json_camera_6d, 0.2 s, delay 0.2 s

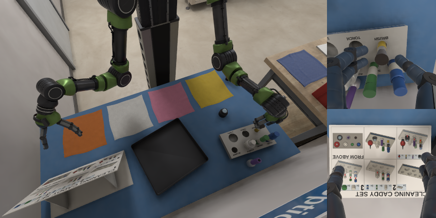R -457 137 713, 23 84 49, 90 -38 23, 126, tips 0 -75 146, 12 74 147, -12 74 147. L 542 83 855, 3 48 88, 99 -10 2, 45, tips 0 32 145, 12 -31 147, -12 -31 147. Base. Camera 1738, -3 -47 -88
{"right": {"position": [-0.457, 0.137, 0.713], "rotation": [-0.379, -0.386, 0.841, 0.896, -0.380, 0.229], "gripper": 0.126, "thumb": [0.000, -0.075, 0.146], "index": [0.012, 0.074, 0.147], "middle": [-0.012, 0.074, 0.147]}, "left": {"position": [0.542, 0.083, 0.855], "rotation": [-0.097, -0.871, 0.482, 0.995, -0.097, 0.025], "gripper": 0.045, "thumb": [0.000, 0.032, 0.145], "index": [0.012, -0.031, 0.147], "middle": [-0.012, -0.031, 0.147]}, "base": [0.000, 0.000, 0.000]}

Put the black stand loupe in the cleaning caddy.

{"right": {"position": [-0.457, 0.137, 0.713], "rotation": [-0.379, -0.386, 0.841, 0.896, -0.381, 0.229], "gripper": 0.126, "thumb": [0.000, -0.075, 0.146], "index": [0.012, 0.074, 0.147], "middle": [-0.012, 0.074, 0.147]}, "left": {"position": [0.484, 0.040, 0.860], "rotation": [-0.089, -0.872, 0.482, 0.996, -0.090, 0.020], "gripper": 0.065, "thumb": [0.000, 0.042, 0.145], "index": [0.012, -0.041, 0.147], "middle": [-0.012, -0.041, 0.147]}, "base": [0.000, 0.000, 0.000]}
